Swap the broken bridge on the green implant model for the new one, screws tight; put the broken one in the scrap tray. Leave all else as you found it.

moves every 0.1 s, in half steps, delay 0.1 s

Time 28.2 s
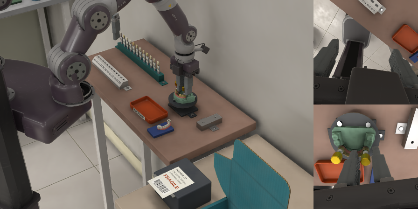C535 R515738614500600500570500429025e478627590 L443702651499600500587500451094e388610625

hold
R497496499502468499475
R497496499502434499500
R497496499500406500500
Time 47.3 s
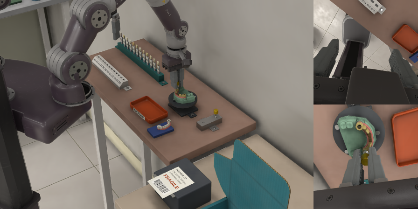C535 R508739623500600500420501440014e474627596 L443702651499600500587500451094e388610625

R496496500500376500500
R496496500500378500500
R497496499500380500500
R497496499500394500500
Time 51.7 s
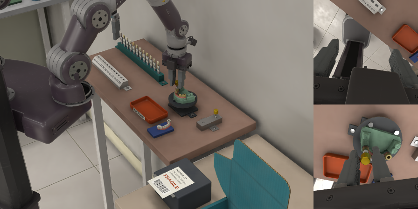C535 R508738623500600500583500444025e475626596 L443702651499600500587500451094e388610625

R497498499500502500500
hold
hold
hold
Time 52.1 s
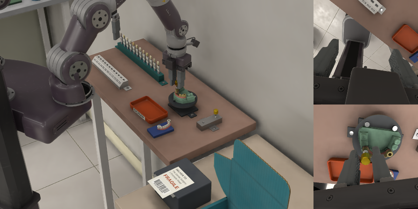C535 R508738623500600500578500437025e475626596 L443702651499600500587500451094e388610625

hold
hold
R496500500
hold
R497498499
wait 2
R497498499500470500475
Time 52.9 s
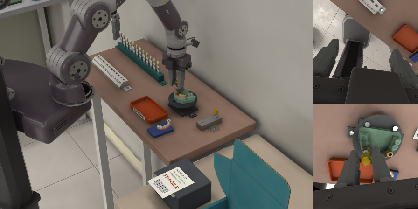C535 R508738623500600500578500437025e475626596 L443702651499600500587500451094e388610625

R497498499500436500500
R497498499500406500500
R497498499500388500500
R497496499500380500500
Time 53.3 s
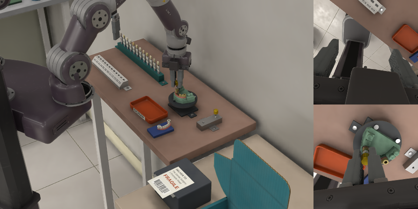C535 R508738623500600500599500483014e475627596 L443702651499600500587500451094e388610625

R497496499500378500500
R497496499501380502500
R497496499501378502500
R497496499501378502500
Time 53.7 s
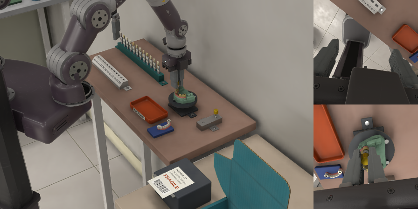C535 R508738623501600500577500564014e474626596 L443702651499600500587500451094e388610625

R497496499501376502500
R497496499501378502500
R497496499501378502500
R497496499501378502500
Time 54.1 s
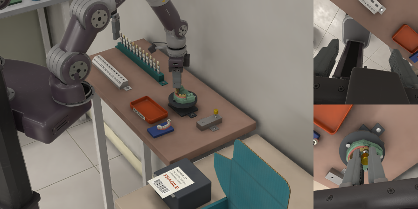C535 R508738623501600500498500600014e474626596 L443702651499600500587500451094e388610625

R496496498500380500500
R496496498500378500500
R496494498500378500500
R496494498500376500500
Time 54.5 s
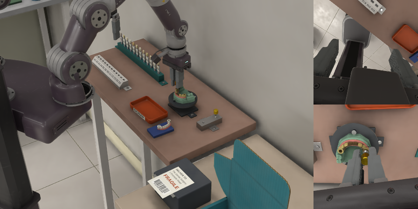C535 R508738624501600500422500563014e474626596 L443702651499600500587500451094e388610625

R496494498500378500500
R496494498500378500500
R496494498498380501500
R497494499500378500500
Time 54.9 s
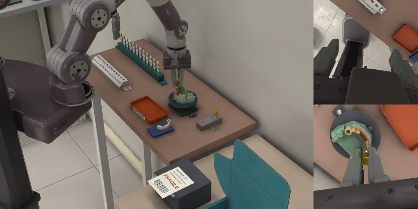C535 R508738624501600500402501480014e474626596 L443702651499600500587500451094e388610625

R497494499500378500500
R497494499500378500500
R497494499500380500500
R497494499500376500500
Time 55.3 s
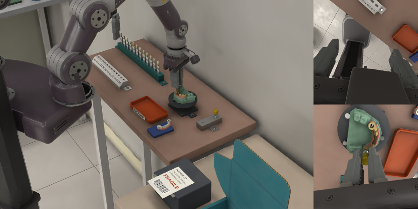C535 R508738624500600500452500412014e474627596 L443702651499600500587500450094e388610625

R497494499500378500500
R497494499500394500500
R497494499500414500500
R497494499500448500500
